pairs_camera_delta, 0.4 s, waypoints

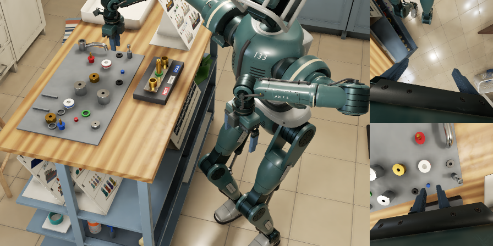R -291 -326 2230, 1 71 70, 37 -65 66, 26. L 175 44 1685, 0 70 71, 57 58 -58, 110. Base. Camera 1485, 0 -70 -71

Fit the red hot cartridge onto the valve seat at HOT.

R: position x=-120 y=-2 z=+60 rotation rx=+0.2 ry=-0.1 rz=+0.1 | L: position x=+0 y=+0 z=+0
